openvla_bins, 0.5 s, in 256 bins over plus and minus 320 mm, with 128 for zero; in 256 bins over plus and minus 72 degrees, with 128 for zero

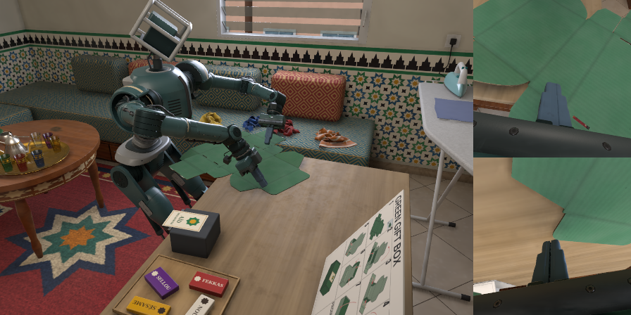R 95 91 1277, 56 80 21, 33 -44 83, 0. L 133 -70 1561, -25 93 -28, -91 -12 39, 0. Base. Camera 725, -2 -88 -47

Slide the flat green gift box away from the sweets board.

110 120 134 131 120 137 12 121 116 146 142 168 123 1 128 128 128
